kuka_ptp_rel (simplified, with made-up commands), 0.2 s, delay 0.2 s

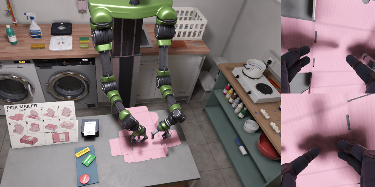R joints -10 16 81 39 -80 112, 574 -60 32, 1 4 -100, -22 -98 -4, 35, tips 0 -26 145, 12 26 146, -12 26 146. L joints -4 20 77 50 -91 98, 594 79 63, 1 -18 -98, 1 -98 18, 69, tips 0 44 146, 12 -42 147, -12 -42 147. Torso joints 709. Base. Camera 1364 -410 1354, -66 27 -70, 28 95 9

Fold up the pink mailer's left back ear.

R: PTP_REL {A1 7.49, A2 -4.55, A3 3.87, A4 8.51, A5 -5.17, A6 -6.40}
R: GRIP(33.6)
R: SET_thumb({thumb_x 0.0, thumb_y -2.1, thumb_z 0.3})
L: PTP_REL {A1 -2.56, A2 2.07, A3 -4.83, A4 -2.97, A5 1.97, A6 0.23}
L: GRIP(69.9)
